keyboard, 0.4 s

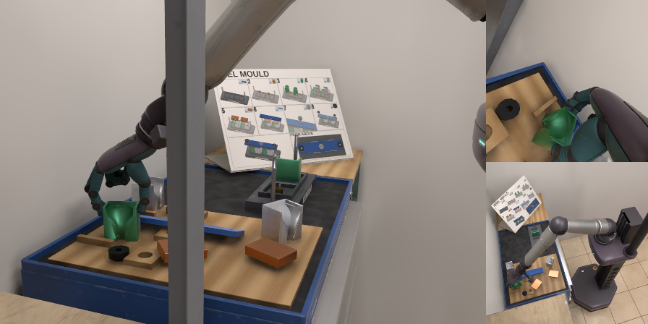R -207 290 789, -1 98 18, -100 0 -4, 52, tips 15 13 124, 24 80 125, 6 81 125, -10 40 63, -21 39 57. Base. Camera 357, 1 25 97, 100 -3 0

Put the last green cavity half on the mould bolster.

> r54 x15 thumb 0 2 -1 index 0 -3 0 middle 0 -3 0 ring 0 0 -3 little 1 1 -2
